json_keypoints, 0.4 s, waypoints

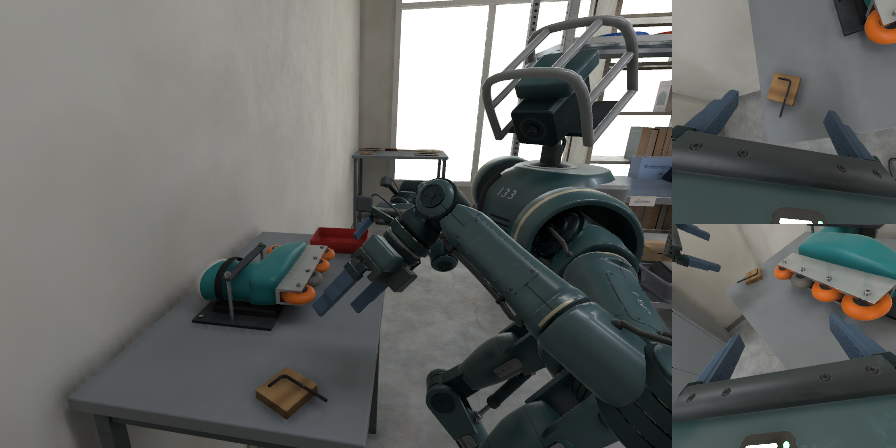R 390 -40 127, 43 80 -41, 85 -52 -12, 110. L 411 351 154, 66 13 -74, -33 -84 -43, 110. Base. Camera 330 831 438, 18 -94 -30, -98 -18 -1
{"right": {"points": [338.7, -136.1, 176.6, 335.1, -6.3, 134.6, 445.5, -73.3, 119.3]}, "left": {"points": [332.3, 335.6, 243.8, 389.7, 296.0, 126.5, 432.2, 405.3, 182.4]}, "base": [0.0, 0.0, 0.000]}

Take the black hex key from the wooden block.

{"right": {"points": [338.7, -136.1, 176.3, 335.1, -6.3, 134.2, 445.5, -73.3, 118.9]}, "left": {"points": [340.2, 352.8, 200.6, 377.0, 334.2, 70.5, 429.0, 433.8, 135.9]}, "base": [0.0, -0.1, 0.000]}
